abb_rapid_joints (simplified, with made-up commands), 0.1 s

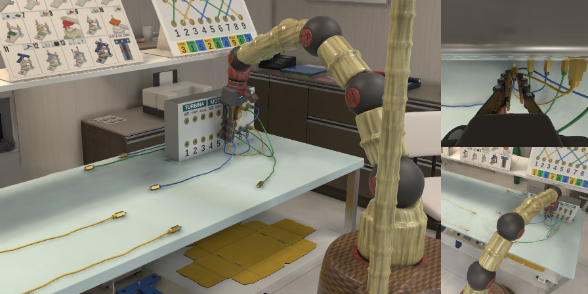R joints 19 30 16 65 4 59 -20, 751 -232 885, 18 0 -98, -2 -100 0, 13. Torso joints 26. Base. Camera -499 1280 1467, 62 -73 -30, -76 -65 0
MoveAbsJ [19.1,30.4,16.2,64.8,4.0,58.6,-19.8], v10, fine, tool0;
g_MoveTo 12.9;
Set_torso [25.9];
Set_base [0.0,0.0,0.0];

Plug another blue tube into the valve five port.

MoveAbsJ [19.0,30.3,16.2,64.8,4.0,58.6,-19.7], v10, fine, tool0;
g_MoveTo 0.4;
